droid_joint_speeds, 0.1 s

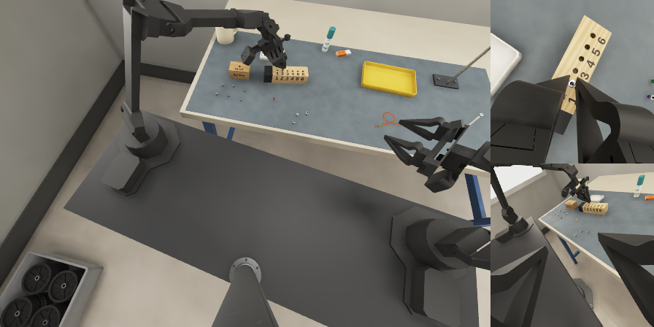R joints 47 -48 149 53 19 126, 219 -220 217, 41 83 -38, 88 -46 -6, 66. L joints 33 28 82 19 46 146, 505 121 64, 23 -43 -87, -85 -53 4, 9. Camera -152 21 630, 37 14 -92, 36 -93 0

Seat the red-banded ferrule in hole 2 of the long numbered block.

[0.00, 0.00, 0.00, 0.00, 0.00, 0.00, 0.00, 0.00, 0.00, 0.01, 0.01, -0.03, -0.01, 1.00]
